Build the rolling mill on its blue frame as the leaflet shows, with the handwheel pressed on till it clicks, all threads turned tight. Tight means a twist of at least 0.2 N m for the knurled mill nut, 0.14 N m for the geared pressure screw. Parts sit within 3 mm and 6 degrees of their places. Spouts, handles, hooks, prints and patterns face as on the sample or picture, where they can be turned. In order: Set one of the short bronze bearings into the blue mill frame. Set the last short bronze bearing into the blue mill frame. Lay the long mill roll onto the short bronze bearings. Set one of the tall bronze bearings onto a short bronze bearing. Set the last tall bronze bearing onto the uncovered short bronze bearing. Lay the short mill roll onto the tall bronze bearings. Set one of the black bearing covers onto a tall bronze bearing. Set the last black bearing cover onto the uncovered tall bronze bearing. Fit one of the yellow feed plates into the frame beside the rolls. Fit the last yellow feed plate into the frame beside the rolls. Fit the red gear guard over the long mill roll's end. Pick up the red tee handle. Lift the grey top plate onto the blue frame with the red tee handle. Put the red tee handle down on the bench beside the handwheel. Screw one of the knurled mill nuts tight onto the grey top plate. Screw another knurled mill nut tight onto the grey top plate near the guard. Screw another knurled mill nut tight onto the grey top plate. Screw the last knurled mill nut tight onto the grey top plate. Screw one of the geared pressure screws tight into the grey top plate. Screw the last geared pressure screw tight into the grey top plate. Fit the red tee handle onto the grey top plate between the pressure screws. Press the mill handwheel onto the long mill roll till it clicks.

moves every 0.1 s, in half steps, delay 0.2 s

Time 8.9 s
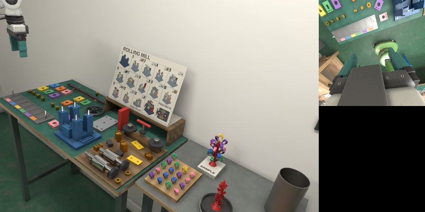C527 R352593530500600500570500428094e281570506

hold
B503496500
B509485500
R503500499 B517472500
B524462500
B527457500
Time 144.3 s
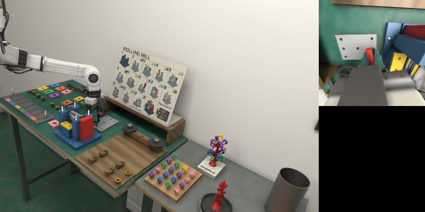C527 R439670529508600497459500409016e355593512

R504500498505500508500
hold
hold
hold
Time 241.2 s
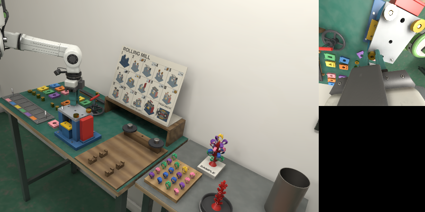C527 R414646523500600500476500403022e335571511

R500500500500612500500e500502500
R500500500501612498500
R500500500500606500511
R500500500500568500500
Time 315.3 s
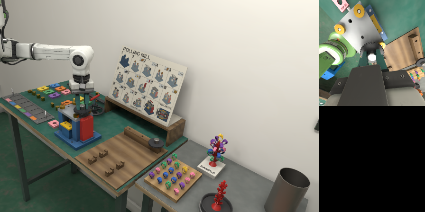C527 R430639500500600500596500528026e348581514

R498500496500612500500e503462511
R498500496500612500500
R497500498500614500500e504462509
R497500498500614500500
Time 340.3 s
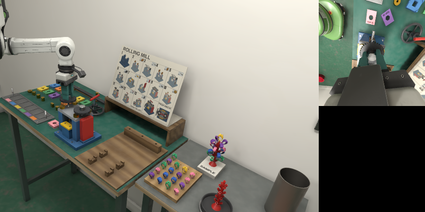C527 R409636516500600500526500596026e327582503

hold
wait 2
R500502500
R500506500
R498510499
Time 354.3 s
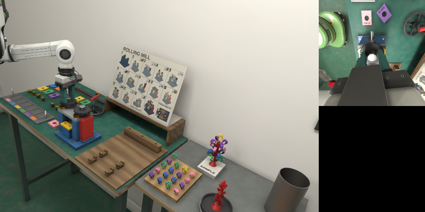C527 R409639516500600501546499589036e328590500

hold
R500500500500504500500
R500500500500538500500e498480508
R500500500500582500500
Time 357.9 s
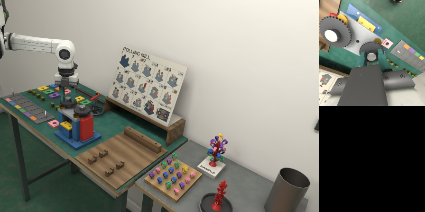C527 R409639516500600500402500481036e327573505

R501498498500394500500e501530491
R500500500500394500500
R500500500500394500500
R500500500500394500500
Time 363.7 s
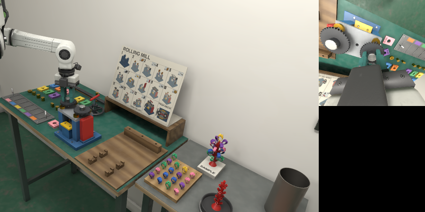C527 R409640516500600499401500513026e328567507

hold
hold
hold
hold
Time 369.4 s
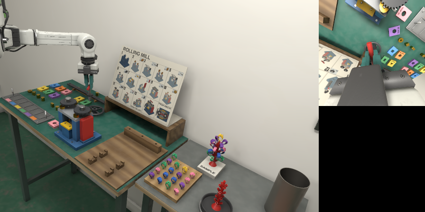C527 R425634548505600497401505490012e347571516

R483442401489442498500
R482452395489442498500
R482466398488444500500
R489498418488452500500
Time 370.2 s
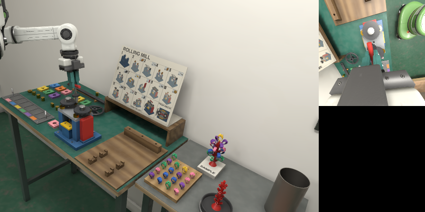C527 R418621510512599491439500421012e329574507

hold
hold
hold
hold
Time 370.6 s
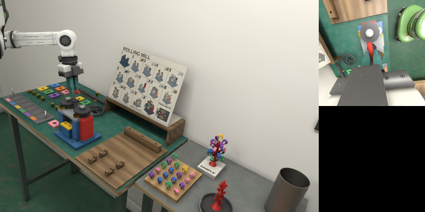C527 R418625509512599491439500420012e329576506

R497508501
R496518500
R496518500
R497512501
R499506502
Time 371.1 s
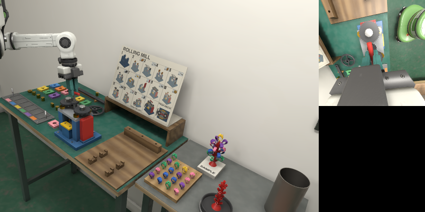C527 R418628509512599491439500421012e329578505

R498502503
R496502502
R496502502
R498500499501500503500
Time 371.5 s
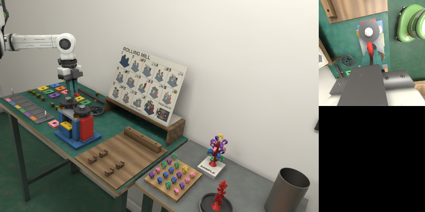C527 R417629510513599490439500420012e328578505

R501500498503500507500
R506502494510500511500
R510502492512500514500
R512504491511500516500
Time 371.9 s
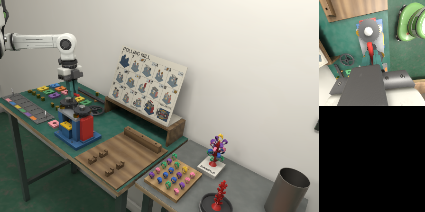C527 R417629509510599492439500420012e329577506

R511508493509500512500
R505506496506502506500
R501500498
R501498498500500500500
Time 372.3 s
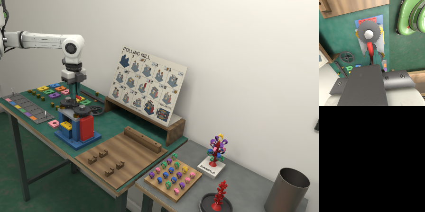C527 R419630508499600501439500421012e337574511

hold
hold
R500502500498500499500
R500506500498500499518
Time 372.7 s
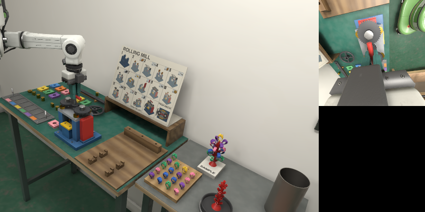C527 R420630508499600501439500421012e338574511

hold
hold
hold
hold
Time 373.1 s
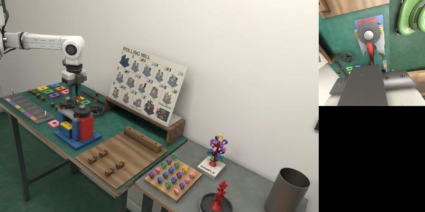C527 R420631508500600500439500421024e337574511

hold
R498496499
R498478499
R500460504503502499500
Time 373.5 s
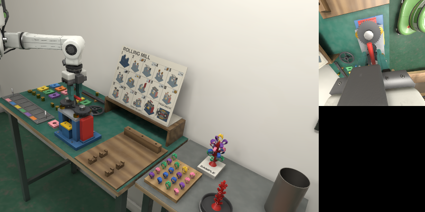C527 R420631508500600500439500421030e337574511

R506452532511510502500
R510458560520520505500
R516490582525526508500
R518526593527528509514
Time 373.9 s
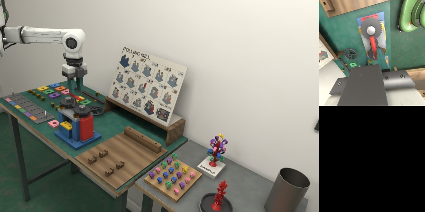C527 R421622514498600508433505426030e339567513

R516548596529526510500e527510509
R517558592530526511500e527512509
R515566587529528513500
R515568584528528515500
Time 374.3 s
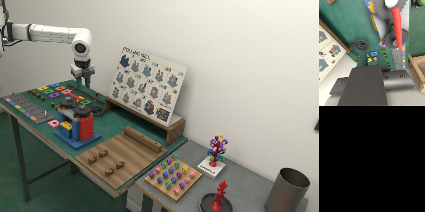C527 R424629532495597526421512440030e344566516

R513572578527526517500
R513578571527524517500
R513584564529524518500
R510586557528524519500
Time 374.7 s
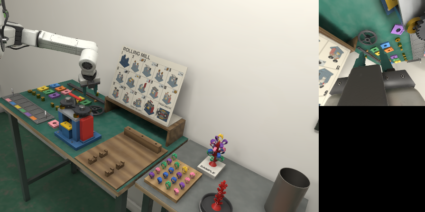C527 R427644549491588546410512459044e351568518

R507588546527524521500
R505586534525520520500
R503568523517514515500
R500546516509508508500
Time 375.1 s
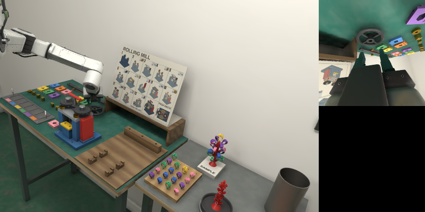C527 R429662561488576564403504477044e362576519

R498524508505504503500
hold
hold
hold
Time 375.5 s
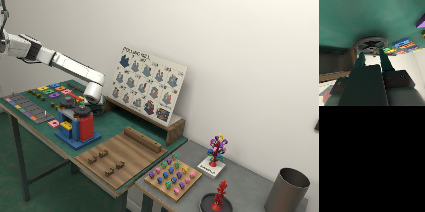C527 R429670564487571570402500482044e367581518

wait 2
R497516512
R495530527
R493534531
R495526527
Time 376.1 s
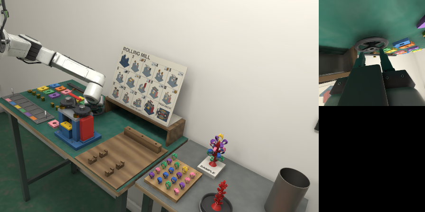C527 R429673566487571570402500482044e368583517

R497516517
hold
hold
R499498497500500500460
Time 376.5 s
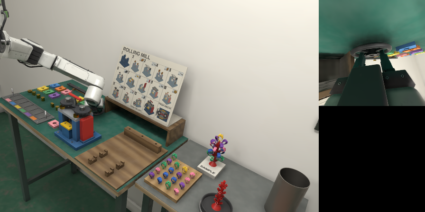C527 R428678571487571569402500482044e370586517

R500498500500500500460
R500498500500500500460
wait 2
R500500500500500500460
hold
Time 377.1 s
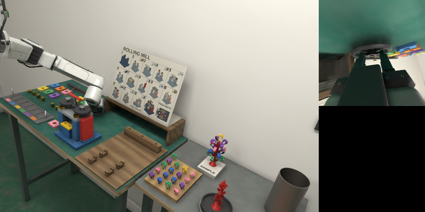C527 R428677571488571570402500482035e370585517

hold
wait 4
Re493510496
Re482528487
Re477540479
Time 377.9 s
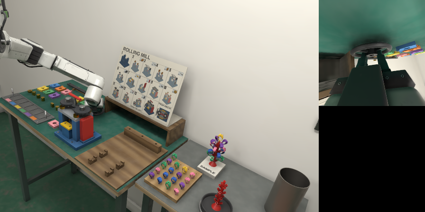C527 R428677571487571570402500482031e370585517

Re477544477
hold
hold
hold
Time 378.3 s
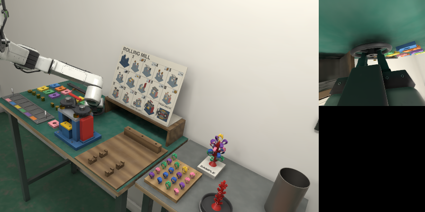C527 R428677571488571570402500482031e365593513

R495484497
R489464495
R488448497
R493444496
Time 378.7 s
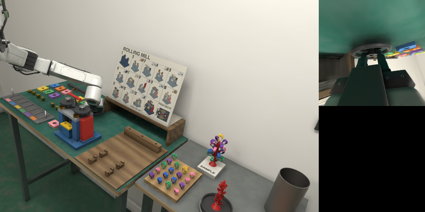C527 R427676570488571569402500482031e363591513

R495444497
R495446497
R495446497
R497446498
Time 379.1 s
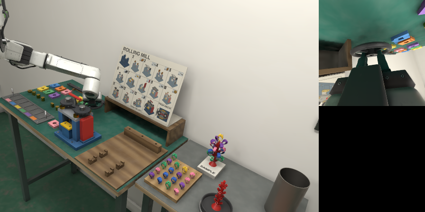C527 R426666569488571569402500482031e359587515

R498448496498500496500
R496454491492500486500
R484470476481500470500
R472488457471502452500
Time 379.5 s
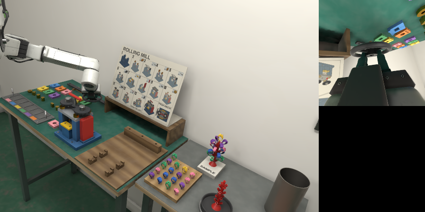C527 R425655569489572569402501482031e355581516

R463500445463502442500
R459504440460500438500
R456508438457500439500e388544399
R452510433455500440500
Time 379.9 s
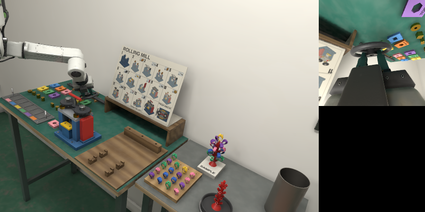C527 R418652559518585550408532479031e328584502

R449510434455500440500
R450510437454498441500
R448512438452500440500
R450516439451502442500
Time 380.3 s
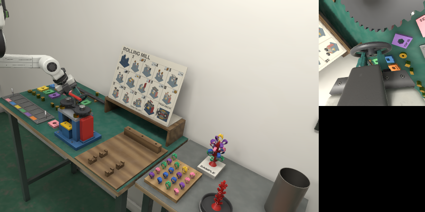C527 R410653547550583525425556466031e314592485

R452520440452502445500
R458522446454504449500
R473528463467504461500
R488532481480502479500
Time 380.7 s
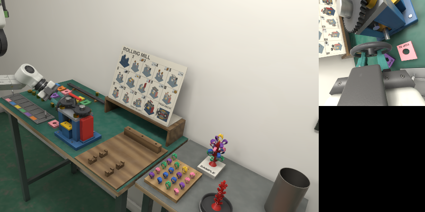C527 R397657533583556496453566441031e314613461

R498522492489502491500
hold
hold
hold
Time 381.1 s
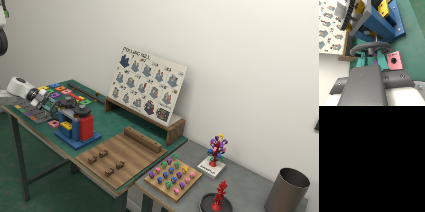C527 R395663529590542488461564434031e318617460

hold
hold
R502506497499500497500e500514500
R506512494498502496500e503516502
R510514492e507514500
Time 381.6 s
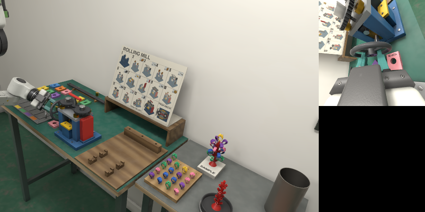C527 R395663529590542488461564434031e318617460

R510514492
R510518492
R506516494
R506514494
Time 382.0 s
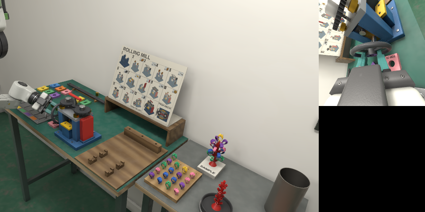C527 R397666528590541487462564433031e319620460

R505514496
R505508496501502503500
R505502496503502507500
R502496497508500510500
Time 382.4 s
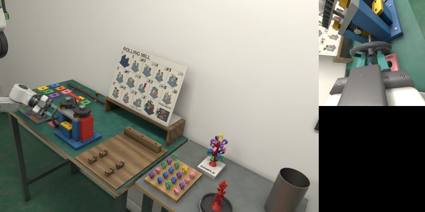C527 R397670527590541487461564433031e320621459

R506496494510500511500
R507496492509502512500
R510496492509502512500
R503498495
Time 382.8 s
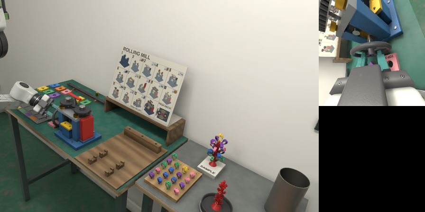C527 R398669527587549490457564437031e319620458

hold
hold
R506500494e496496502
R513500489
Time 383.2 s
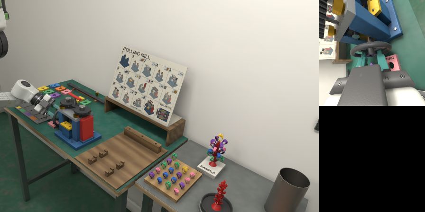C527 R399669526585553492454564439031e317619457

R517500484
R517500484
R515500486
R519500484
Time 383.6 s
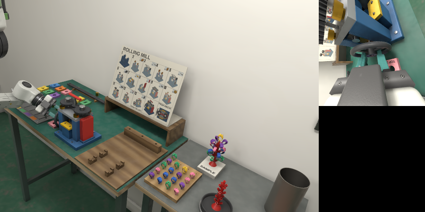C527 R401669524584553492454565439031e317619456

R519500484
hold
hold
R511500490
R505500496
